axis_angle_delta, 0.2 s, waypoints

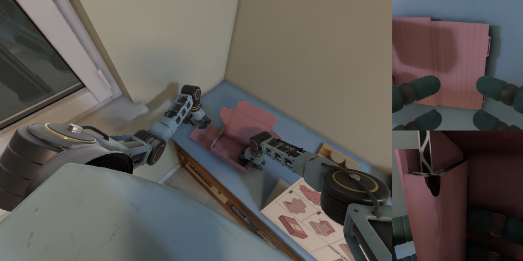R 479 -77 -6, 0 -11 -99, 10 99 -11, 4, tips 19 -8 106, 19 12 105, -19 12 105, -19 -7 105. L 510 247 61, -2 -21 -98, 9 97 -21, 29, tips 19 23 109, 19 -22 109, -19 -22 109, -19 22 109. Base. Head 30 58. Camera 114 36 738, 46 26 -85, 50 -87 0

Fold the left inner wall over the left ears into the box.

right position: -0.1 0.0 -0.2; rotation: 0.66 0.75 -0.03 0.2; gripper: 0.0; thumb: 0.0 0.5 -0.3; index: 0.0 -0.9 -0.7; middle: 0.0 -0.9 -0.6; ring: 0.0 0.9 -0.7
left position: 0.0 0.0 0.0; rotation: -0.68 0.44 -0.58 0.1; gripper: 2.9; thumb: 0.0 0.0 0.0; index: 0.0 0.0 0.0; middle: 0.0 0.0 0.0; ring: 0.0 0.0 0.0
